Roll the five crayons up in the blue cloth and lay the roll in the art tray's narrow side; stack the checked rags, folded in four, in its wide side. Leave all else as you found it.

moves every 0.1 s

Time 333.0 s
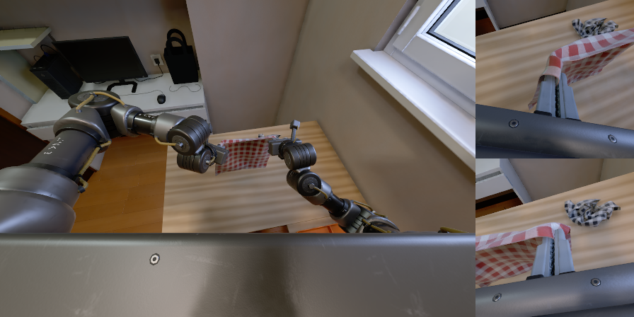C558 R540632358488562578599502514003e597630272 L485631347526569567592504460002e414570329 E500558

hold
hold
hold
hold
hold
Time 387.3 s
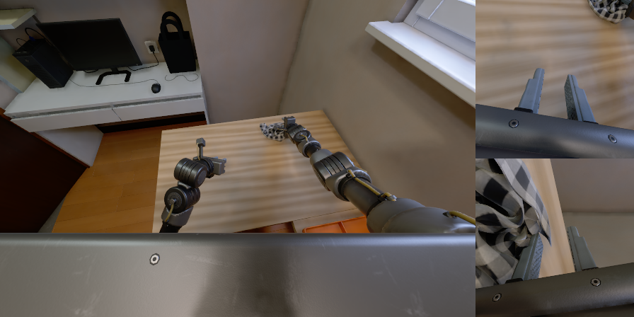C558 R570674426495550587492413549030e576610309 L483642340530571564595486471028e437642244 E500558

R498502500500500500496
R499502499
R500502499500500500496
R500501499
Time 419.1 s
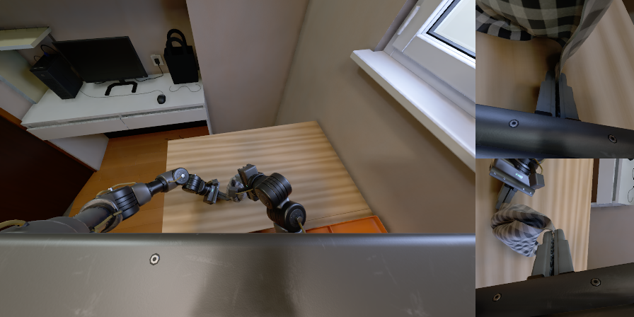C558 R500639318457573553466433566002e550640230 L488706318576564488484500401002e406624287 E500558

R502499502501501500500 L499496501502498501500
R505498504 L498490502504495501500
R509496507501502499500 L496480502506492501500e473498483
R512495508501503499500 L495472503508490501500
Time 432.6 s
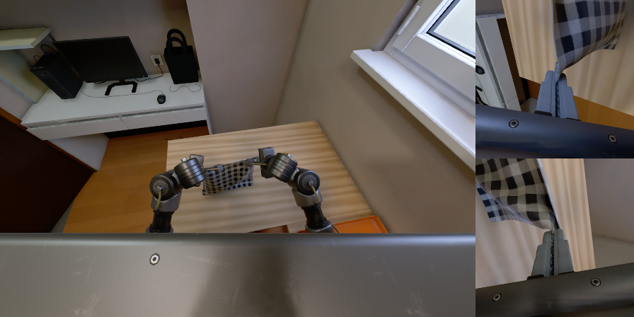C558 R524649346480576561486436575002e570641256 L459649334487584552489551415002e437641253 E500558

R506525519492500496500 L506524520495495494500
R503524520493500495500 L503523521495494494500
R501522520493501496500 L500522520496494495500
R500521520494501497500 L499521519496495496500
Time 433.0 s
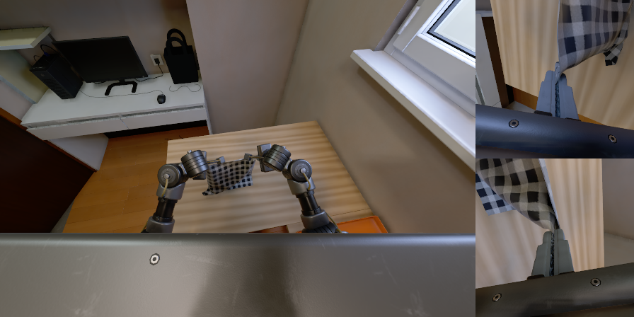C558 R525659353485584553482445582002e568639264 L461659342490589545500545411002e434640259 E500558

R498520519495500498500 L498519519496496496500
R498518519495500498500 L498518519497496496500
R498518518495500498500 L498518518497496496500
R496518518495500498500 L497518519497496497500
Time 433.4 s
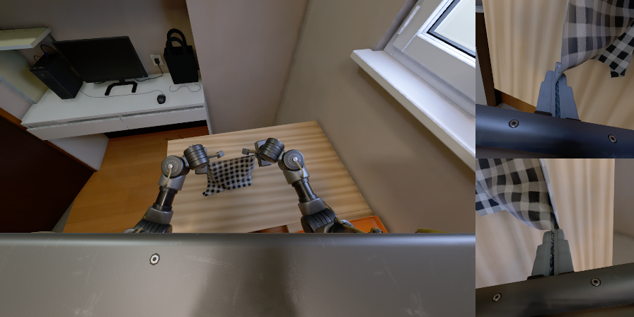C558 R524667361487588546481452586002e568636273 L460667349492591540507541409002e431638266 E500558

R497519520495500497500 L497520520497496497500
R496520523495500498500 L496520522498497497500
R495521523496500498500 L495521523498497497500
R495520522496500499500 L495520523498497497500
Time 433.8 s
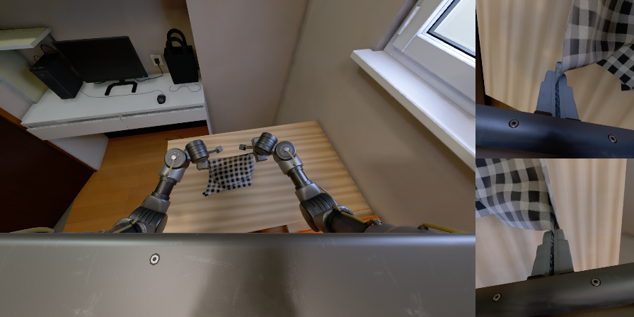C558 R523675370491591540480459589002e568631284 L458675358493593536514537408002e426635275 E500558

R497516517497500499500 L497516517498497498500
R497511512497500499500 L498511512499498498500
R499505506 L499505506
hold
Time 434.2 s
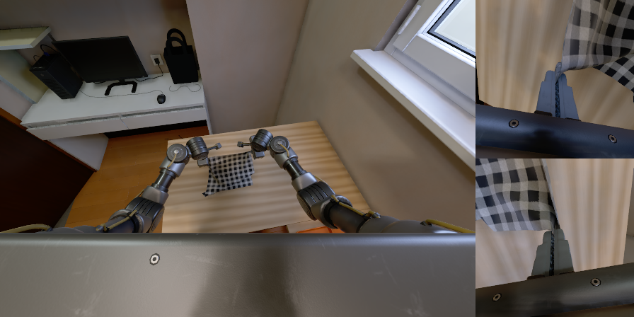C558 R522680376492593536479463590002e565627291 L457680364495594534517535408002e424632280 E500558

L500500499500500500500
L500500499
hold
hold
hold
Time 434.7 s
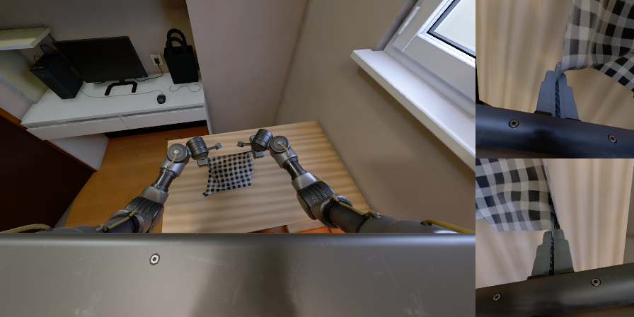C558 R522680376492593536479463590002e566627291 L457680364495594534517535408002e424632281 E500558

hold
R500494498502500501500 L500493498501501501500
R500487496504500501500 L500486496503502502500
R501478493505500502500 L500477492505504503500
R500471490506500503500 L499471489505504504500
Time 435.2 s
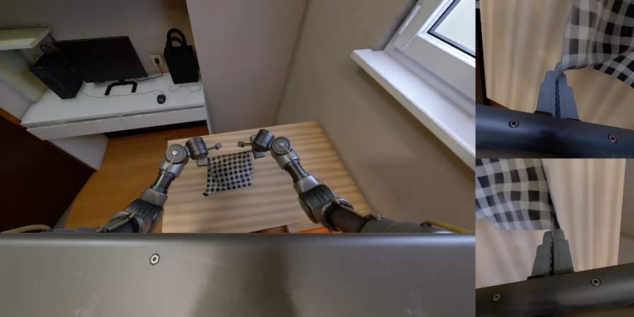C558 R522676374490591541480458589002e567629288 L457675362494592538514538409002e424633278 E500558

R500468488507500503500 L499469487505504504500
R500468487507500503500 L499468487506505504500
R501470485507500503500 L500470485505505505500
R501472483506500503500 L501471482504505505500
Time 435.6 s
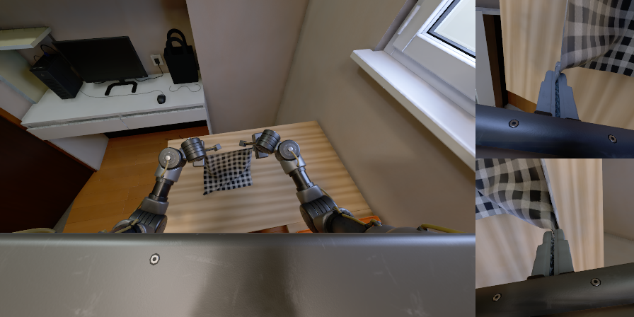C558 R522664370487587548482450585002e568633280 L457664358492589545506545411002e428636272 E500558

R501472480506500503500 L501472480504505505500e521507482
R501473479507499503500 L501473479504506505500
R501479482507499503500 L501479482504505506500
R500486488506500502500 L501486488503504505500
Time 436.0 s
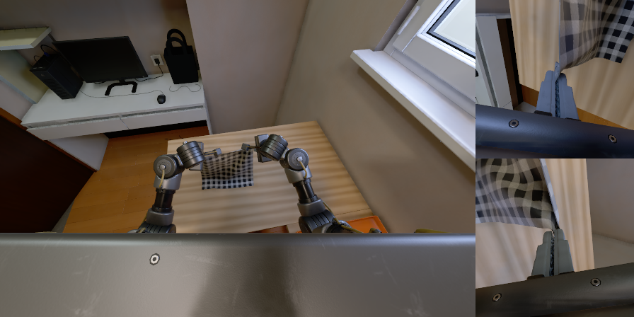C558 R522652361482580557483441579002e566637271 L457652349489585551495551414002e435639265 E500558

R499497500502500501500 L499497500501502502500
R498507510497500499500 L498507510497499498500
R496515518494500498500 L497515518496496496500
R495518521494501497500 L496519521496496496500
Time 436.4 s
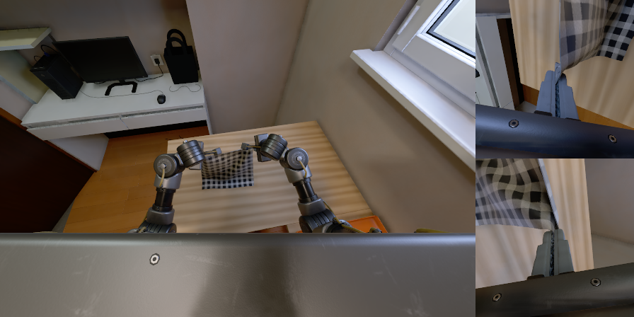C558 R522653362482581556484441579002e566636274 L457653350489586550495550413002e435638267 E500558

R496519520495500497500 L495519520497496496500
R497518517495500498500 L497518517497496496500
R498518515495500498500 L497517515497496496500
R497518514495500498500 L497518514496495496500
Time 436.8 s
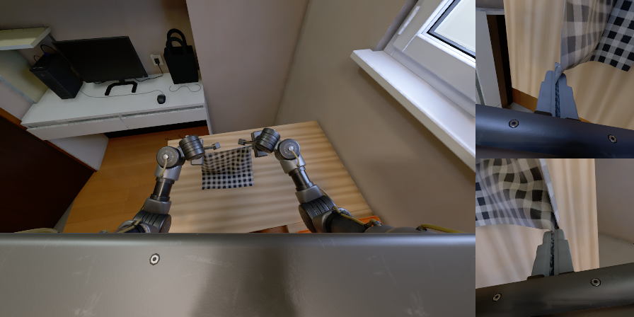C558 R520661371486586549482449584002e567632282 L455661359491589545503545411002e430636273 E500558

R498518514495501497500 L497518514496495496500
R497518513495500498500 L498519513497496497500
R497519512496500498500 L498519513497497497500
R497520511497500498500 L498520511498497497500
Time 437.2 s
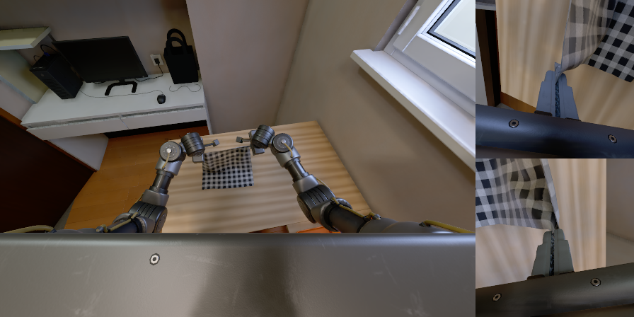C558 R519669376489589543480455587002e566628290 L454669364492592539511540409002e427633279 E500558

R498521511497500498500 L498520511498497497500
R498520511 L498520510498497498500
R498516508498500499500 L498516508498497498500
R500511505 L499512505498498498500
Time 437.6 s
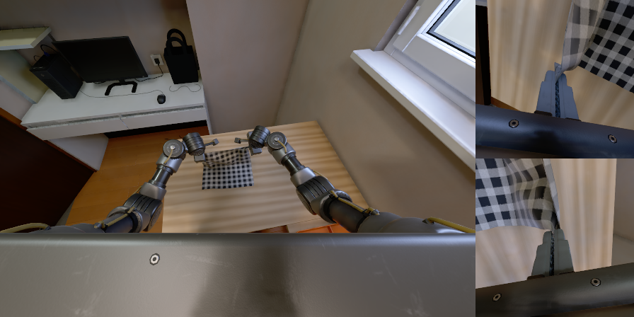C558 R518678381491591540480459589002e565624295 L453677368493593536516537408002e423630283 E500558

R500505502 L500506502
L500501500
hold
L500499500500499500500
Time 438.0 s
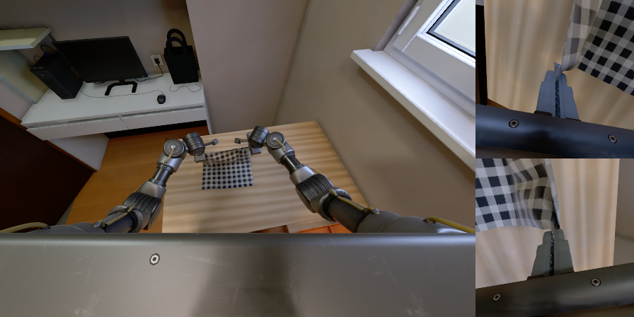C558 R518679381491591540479459589002e564623296 L453679369494593535517536408002e423630284 E500558

R500500500 L500500500
hold
hold
R500499496498503500500 L500500499500502501500
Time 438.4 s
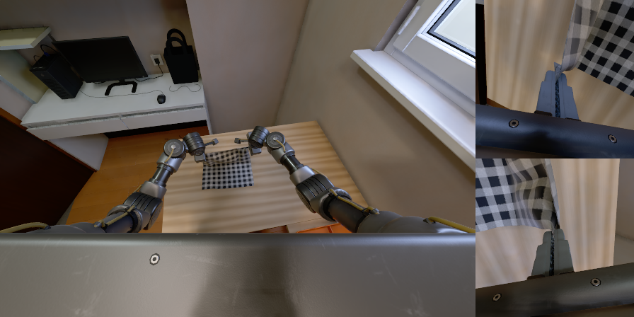C558 R518679381491591540479459589002e565623296 L453679369494593535518536408002e423630284 E500558

R500499492497505500500 L499499498499504502500
R499499487497507500500 L498498496498505503500
R500498483496507500500 L498498495498505503500
R500498481496507500500 L499499493499504503500
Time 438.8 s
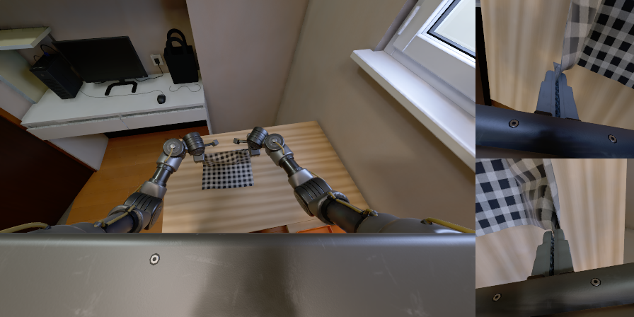C558 R518678377494593536487463592002e563625293 L453678368493594534511535407002e423630284 E500558

R500499480497506500500 L499499492499504503500
R499502482498504500500 L499502491
R500505484 L500505490499501501500
R500510485 L499510487
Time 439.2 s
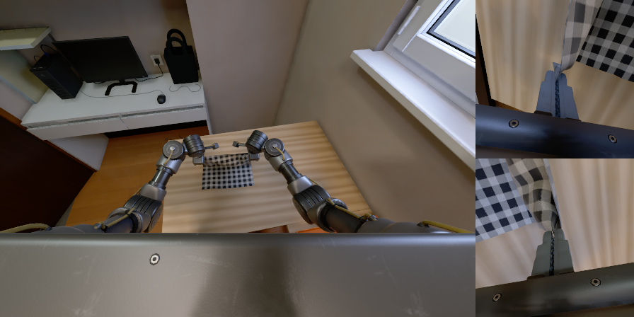C558 R518679370496594534493466594002e562629288 L452679365491594533506534406002e423631282 E500558

R500514485 L500513485
R500515485 L500515483
R500515485 L500515483
R499514485 L500515483
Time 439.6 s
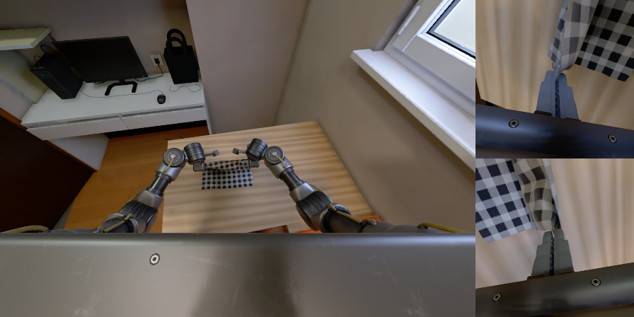C558 R518685363496594534493466594002e565631284 L452685358491594533506534406002e419633277 E500558

R500515485 L499514485
R500515485 L500515485
R500515485 L500516485
R500515484 L500516484
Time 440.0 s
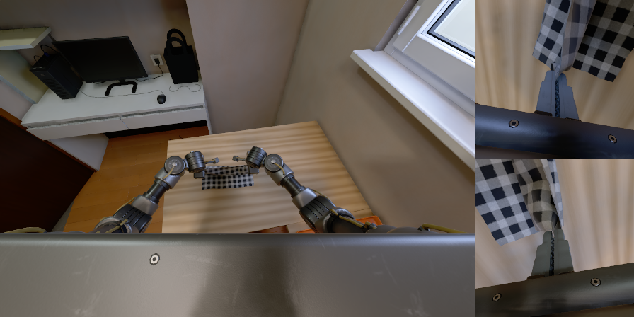C558 R518691357496594534493466594002e568633280 L452691352491594533506534406002e414633273 E500558

R501517484 L500516484
R500518484 L501517484
R500519484 L500519484
R501518485 L500519484
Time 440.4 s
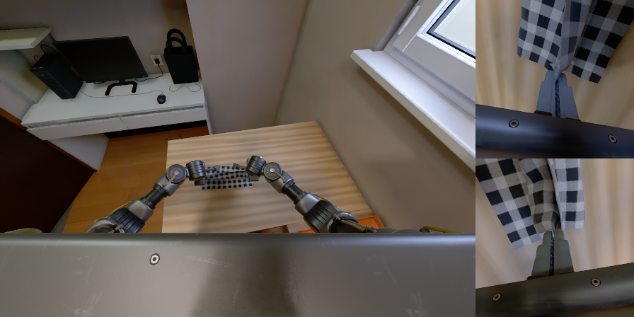C558 R518697352496594534493466594002e571634277 L452697346491594533506534406002e409633271 E500558

R501517485 L500518485
R501515487 L501515488
R501514489499500500500 L501513489499500499500
R501511492 L501510492
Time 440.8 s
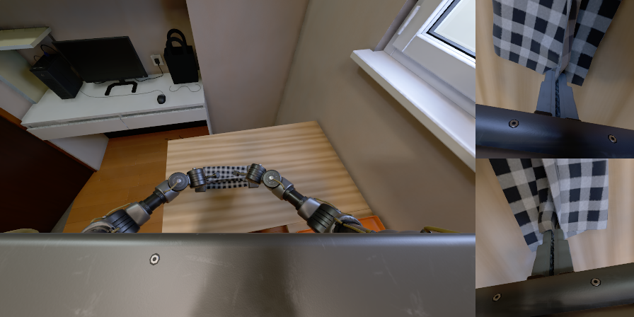C558 R518704346496594533493467594002e574635274 L452704340491594533506533406002e406633269 E500558

R500508494499500500500 L501507494
R500504496499500500500 L500504496499500500500
hold
hold
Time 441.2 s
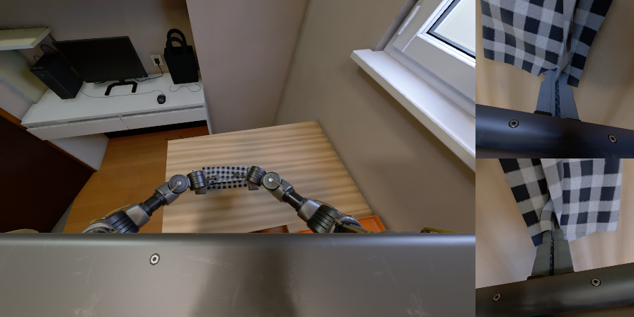C558 R518707344496595532493468594002e573635273 L453706338492594532507532406002e406633268 E500558

hold
R500495505499505502500 L501496504500495499500
R499489511499510504500 L501491508501490497500
R497482519499514505500 L500484514502486495500
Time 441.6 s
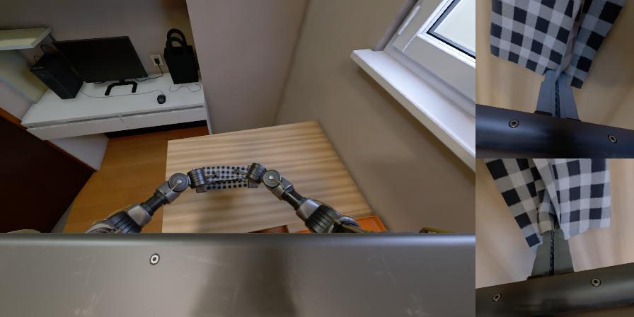C558 R518704346496595531502469595002e572636273 L453704340492594532516533407002e407633268 E500558

R496477524498516505500 L500479519502484494500
R496475527498517506500 L500475522503483493500
R496475527498517506500 L500475523503483494500
R497477527499517506500 L500477522503485495500
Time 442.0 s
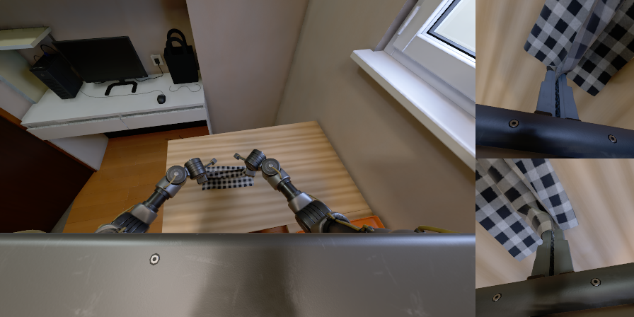C558 R517694357495595530527472592002e564634277 L453694349493594533540533415002e413635268 E500558

R497477527500516506500 L500478522502486495500
R498478527501515506500 L499478522502487495500
R498477528501515505500 L500478523503487495500
R498480526500514505500 L500479522503488495500
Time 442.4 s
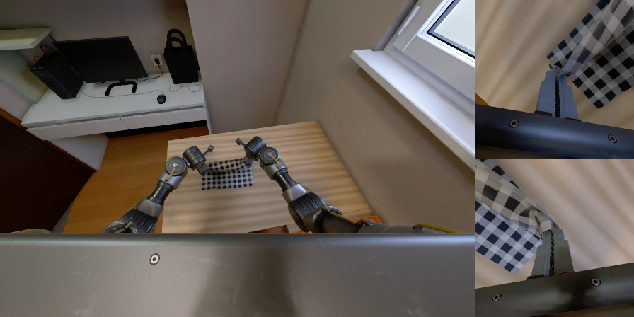C558 R515685368494595531548475584002e558631283 L453686358493593535557532425002e420635271 E500558

R498482524500514505500 L499481521503488495500
R499487518501512505500 L500486516502490496500
R499490512501510504500 L500491510502492497500
R500495505500506502500 L500495504501495498500
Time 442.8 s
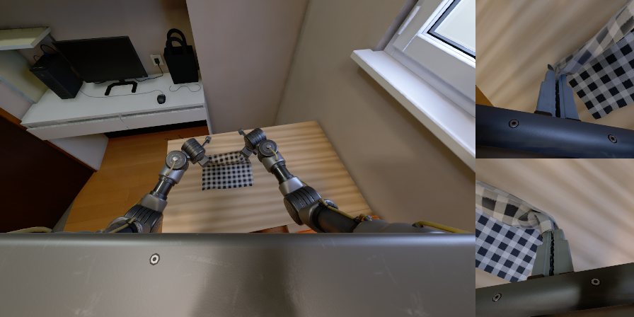C558 R515680375493594533561478576002e554628287 L453681364494593536568531433002e423635274 E500558

hold
R500500500
hold
hold
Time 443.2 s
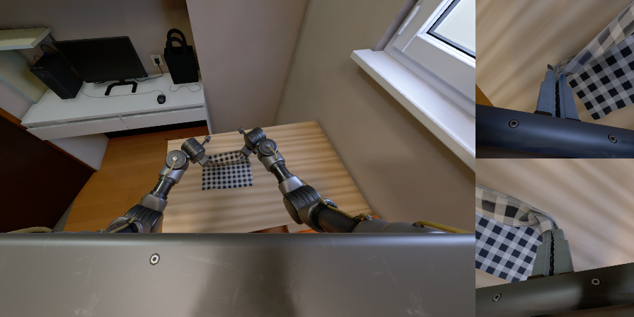C558 R515680375493594533563479575002e554628288 L453680364494593537569531434002e424635275 E500558

hold
L500500500
hold
R500500500500499500500
R500500500501496499500
R500500500501493498500
R501500500501491497500
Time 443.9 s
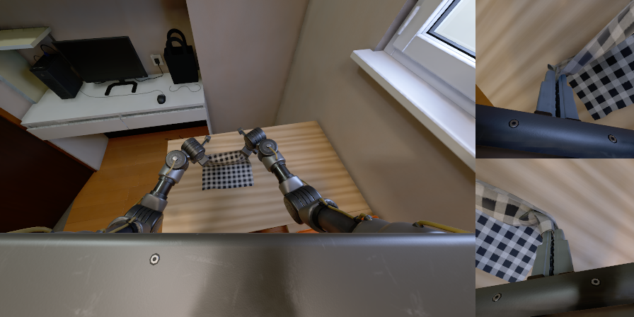C558 R515680375493594533559477578002e554628288 L453680364494593537569531434002e424635275 E500558

R501500500500489496500
R500500500500488495500 L501500499
R500500501501486495500
R500500501501485495500
